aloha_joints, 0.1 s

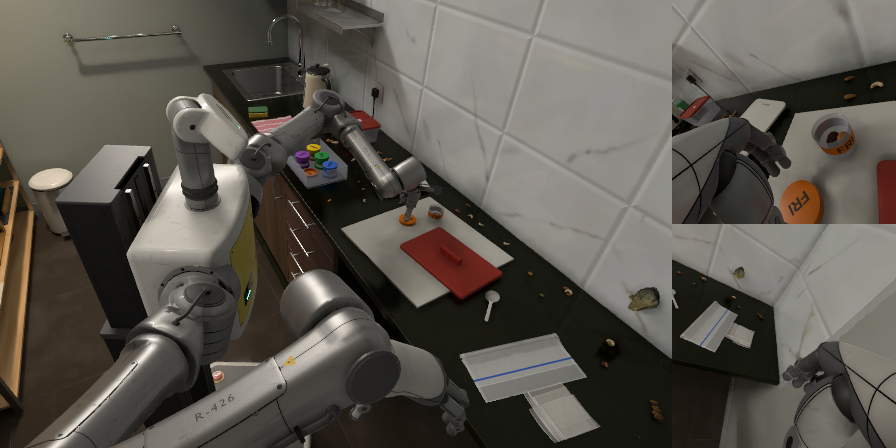R joints 76 122 -49 124 -73 70 -150, 402 -379 315, 0 0 -100, 100 0 0, 104, tips 9 -10 133, 25 112 135, 6 113 135, -11 113 131. L joints 67 80 -79 125 58 -101 137, 566 435 53, 1 2 -100, -25 -97 -2, 62, tips 12 -12 134, 26 -90 136, 7 -90 136, -11 -43 71. Torso joints 598. Base. Camera 291 -676 855, 3 79 -61, 100 0 4
[1.178, 1.394, -1.378, 2.186, 1.019, -1.769, 2.392, 0.60, 0.012, -0.012, 0.134, 0.026, -0.090, 0.136, 0.007, -0.090, 0.136, -0.011, -0.043, 0.071, 1.330, 2.122, -0.851, 2.162, -1.269, 1.228, -2.619, 1.00, 0.009, -0.010, 0.133, 0.025, 0.112, 0.135, 0.006, 0.113, 0.135, -0.011, 0.113, 0.131, 0.598, 0.000, 0.000, 0.000]

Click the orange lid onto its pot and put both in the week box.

[1.144, 1.375, -1.396, 2.172, 0.980, -1.746, 2.407, 0.60, 0.012, -0.013, 0.134, 0.026, -0.090, 0.136, 0.007, -0.090, 0.136, -0.011, -0.043, 0.071, 1.332, 2.122, -0.849, 2.160, -1.268, 1.231, -2.620, 1.00, 0.009, -0.010, 0.133, 0.025, 0.112, 0.135, 0.007, 0.113, 0.135, -0.011, 0.113, 0.131, 0.597, 0.000, 0.000, 0.000]
